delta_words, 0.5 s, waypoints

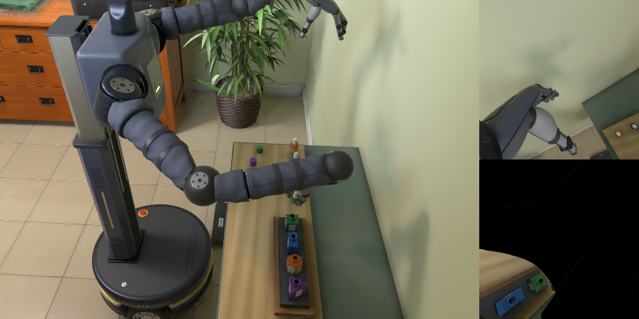R 168 818 769, 0 100 1, -49 -1 87, 19, tips 15 30 124, 24 64 125, 6 64 125, -10 42 57, -22 41 51. L 257 534 1175, 0 100 0, -100 0 3, 96, tips 15 12 123, 21 -106 124, 4 -106 125, -13 -107 122, -28 -104 102. Base. Camera 985, 1 66 75, 100 -2 0

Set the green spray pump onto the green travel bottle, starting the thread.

R left 2 down 5 near 10 ccw 7 close 15t501511497i499495499m500494498r500501499l500500500 L right 0 B500500500
